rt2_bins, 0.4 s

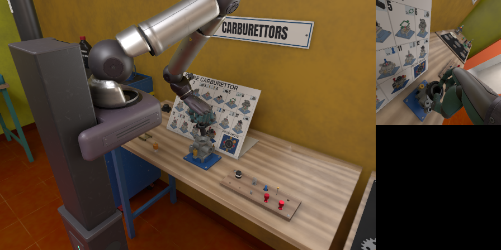R 402 -37 150, 0 0 -100, 26 -97 0, 9, tips 18 30 107, 18 62 108, 7 45 62, -10 43 56, -22 42 51. Base. Camera -316 -592 657, 66 58 -48, 65 -76 -2

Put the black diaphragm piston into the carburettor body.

0 120 120 121 128 128 128 255 128 128 128 128 128 128 128 128 128 128 128 128 128 128 128 128 128 128
